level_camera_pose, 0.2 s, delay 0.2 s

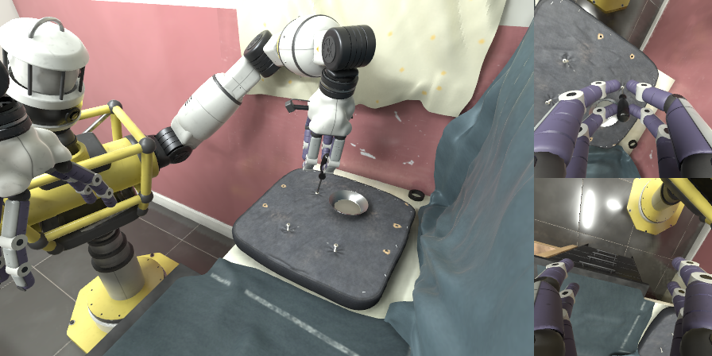R -445 455 445, 0 100 0, 24 0 97, 202, tips 29 -117 235, 29 116 235, -29 116 235, -29 -116 235. L 147 456 738, -7 97 24, 7 -24 97, 11, tips 29 19 235, 29 -18 235, -29 -22 235, -29 24 235. Camera 672, 0 58 82, 100 0 0
R389614361500600500524500597202t500500500i500500500m500500500r500500500 L537614435493597524507476597011t500500500i500500500m500500500r500500500

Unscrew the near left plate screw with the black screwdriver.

L539613439494596527570485570012m500547476r500450474
